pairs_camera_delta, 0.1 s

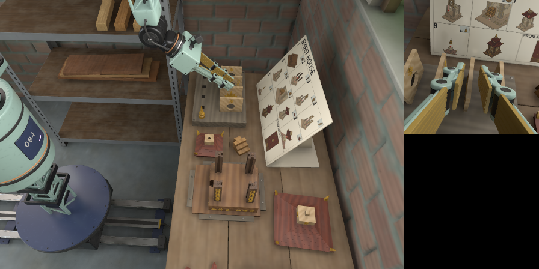R 97 -207 1142, 77 41 49, -6 81 -59, 26. Camera 941, -2 -59 -81

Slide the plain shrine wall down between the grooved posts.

position x=+10 y=+10 z=+12 rotation rx=+0.1 ry=+0.0 rz=-0.1
